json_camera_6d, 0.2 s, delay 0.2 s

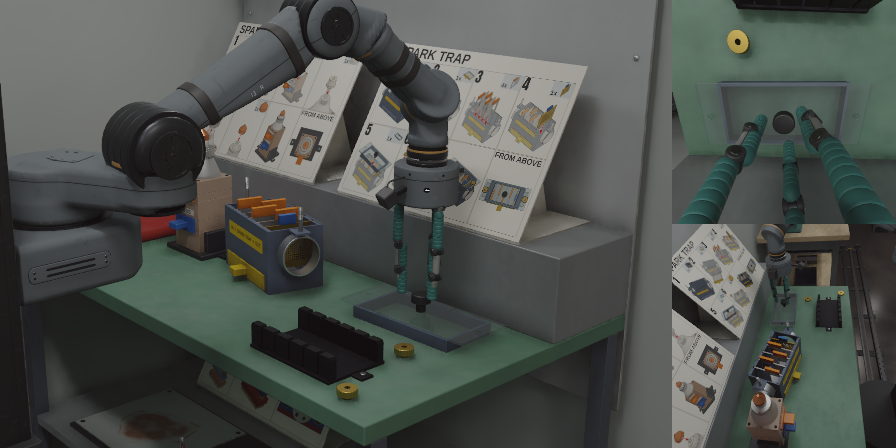R 136 97 1622, -2 96 28, -100 -3 6, 46. Camera 625, 1 -96 -29
{"arm": {"position": [0.136, 0.097, 1.622], "rotation": [-0.065, 0.281, -0.958, -0.998, -0.033, 0.058], "gripper": 0.046}}

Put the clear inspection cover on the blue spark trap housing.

{"arm": {"position": [0.136, 0.116, 1.628], "rotation": [-0.064, 0.282, -0.957, -0.998, -0.029, 0.058], "gripper": 0.046}}
